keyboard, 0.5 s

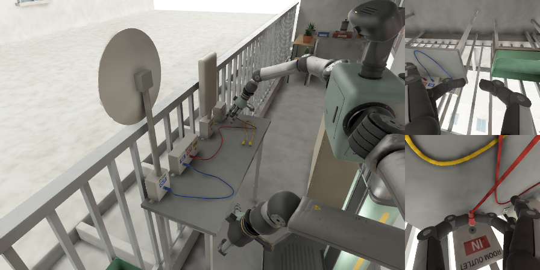R 174 824 1468, -48 87 -6, -36 -26 -90, 7, tips 0 -15 128, 23 77 145, 0 10 131, -23 78 146. L 55 697 483, -35 86 38, -55 14 -82, 22, tips 0 21 129, 23 -101 131, 0 -19 131, -23 -103 129. Base. Camera 866, -2 55 84, 100 3 0

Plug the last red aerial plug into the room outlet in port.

R> a17 f1 w8 e1 x7 thumb 0 -1 1 middle 0 2 2
